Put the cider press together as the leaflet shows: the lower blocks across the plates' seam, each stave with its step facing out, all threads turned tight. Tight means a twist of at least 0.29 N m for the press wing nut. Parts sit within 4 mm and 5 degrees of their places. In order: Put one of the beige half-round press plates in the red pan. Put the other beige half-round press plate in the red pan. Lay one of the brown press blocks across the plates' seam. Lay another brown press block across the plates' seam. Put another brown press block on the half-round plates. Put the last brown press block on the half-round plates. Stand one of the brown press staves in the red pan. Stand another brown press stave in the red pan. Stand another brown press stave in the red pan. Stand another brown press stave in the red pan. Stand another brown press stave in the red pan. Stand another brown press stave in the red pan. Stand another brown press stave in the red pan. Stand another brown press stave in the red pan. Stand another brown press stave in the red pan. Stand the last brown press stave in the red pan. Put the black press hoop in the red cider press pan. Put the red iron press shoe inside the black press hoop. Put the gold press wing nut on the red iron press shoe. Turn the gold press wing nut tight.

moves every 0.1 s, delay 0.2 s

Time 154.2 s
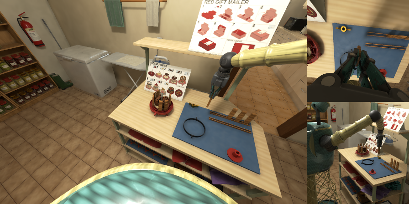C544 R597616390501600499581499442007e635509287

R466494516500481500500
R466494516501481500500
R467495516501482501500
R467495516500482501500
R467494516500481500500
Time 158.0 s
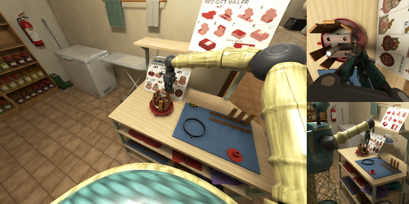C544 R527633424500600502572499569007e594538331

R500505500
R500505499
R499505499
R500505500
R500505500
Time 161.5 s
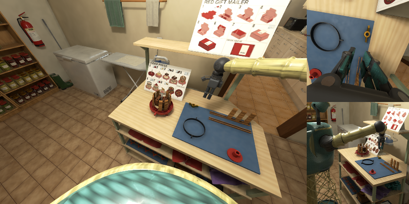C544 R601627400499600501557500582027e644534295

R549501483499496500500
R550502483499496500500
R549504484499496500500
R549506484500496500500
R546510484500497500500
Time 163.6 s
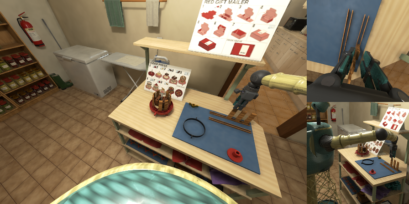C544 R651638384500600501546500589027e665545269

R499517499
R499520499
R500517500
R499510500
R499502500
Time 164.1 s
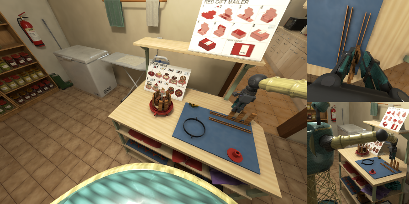C544 R651644383500600501546500589027e665548270

hold
R499499500500499500474
hold
hold
hold
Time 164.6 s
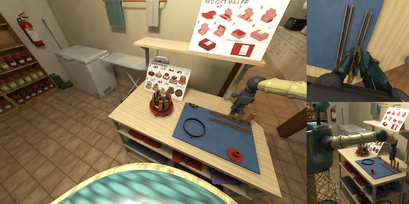C544 R651647383499600500545500589015e665549271

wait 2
R499488500
R497475500500501500500
R487467501
R474467502499502500500
R461471505499503500500
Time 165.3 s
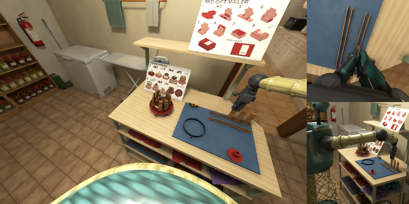C544 R650642383499600501545500589007e665547270

R453476506500503500500
R448481507500503500500
R447484506500503500500
R446486507500503500500
R446488507500504501500
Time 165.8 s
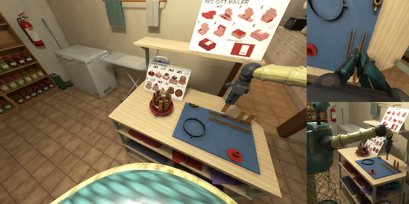C544 R629627386500600501550500587007e660537274

R446489506500504501500
R446489506500504500500
R446488506500503500500
R445489507500503501500
R446489507500504501500
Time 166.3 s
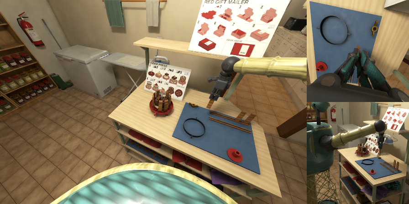C544 R600621389500600501556500583007e649529285

R447489506500504500500
R446489506500503500500
R445489506500503500500
R446489507500504500500
R447489507500504501500
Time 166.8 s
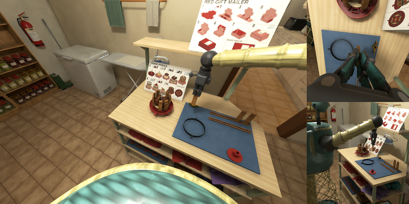C544 R572615392500600500561500579007e635522298

R446489507500503501500
R446489506500503500500e464489519
R446488506501504500500e462488518
R446488506501504500500e462491518
R447490506500503501500e462495518
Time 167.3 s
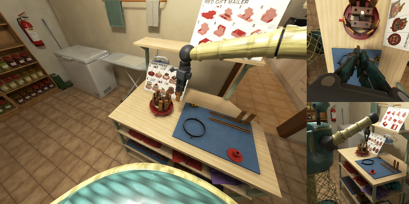C544 R540609396499600500566501575007e616517310

R447492507500503501500
R452500506500503500500
R458510505501503500500
R471525503
R484539501500501501500
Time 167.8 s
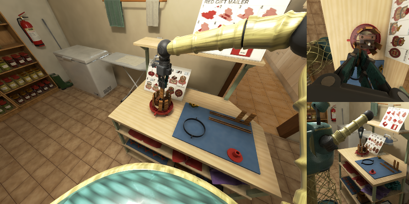C544 R513604399499600500571501571007e594514320

R494547501
R499548500
R500538499
R500525499
R500512499
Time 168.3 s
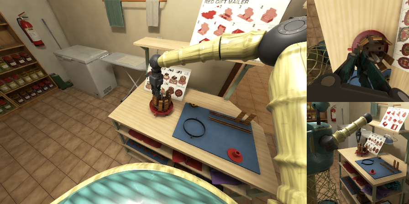C544 R502625401499600500573501569007e587524328

hold
hold
hold
hold
hold
R501499499
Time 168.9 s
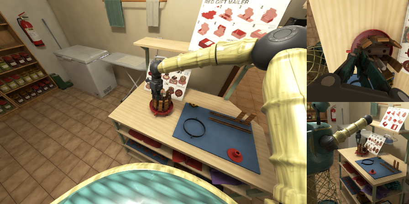C544 R502632401499600500573501569007e587527330

hold
hold
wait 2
R499502500
R499505501
R499506501e496500501
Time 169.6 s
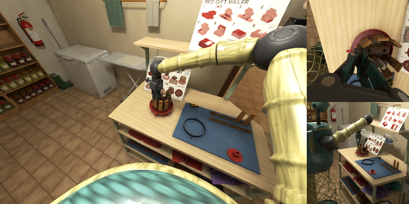C544 R502632401499600500573501569007e587527329

R500505500
R500505500
R500505499
R500505500
R500506500
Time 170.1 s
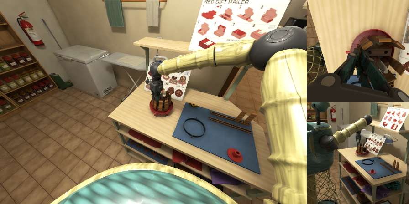C544 R502635401499600500573501569007e586528330

R499506500
R499505499
R500505500
R500504500
hold
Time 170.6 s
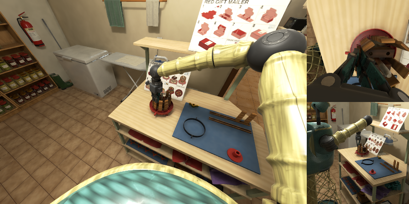C544 R502638401499600500573501569007e586530331

hold
R499501500500500500510
R499501500500500500508
hold
hold
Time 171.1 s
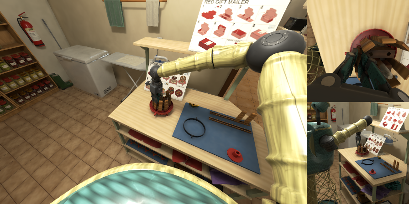C544 R502639401499600500573501569017e585530331

R500493499
R500483500
R504475499
R511471498
R523473497500499500511
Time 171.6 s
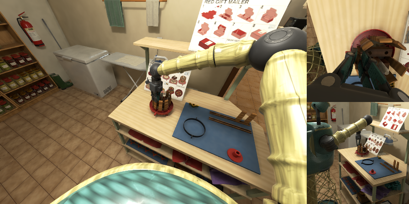C544 R502635401499600500573501569016e586528330

R537480495500497500500
R547486493500497500500
R551492492500497500500
R552497492499497500500
R551500493499497500500e535499480
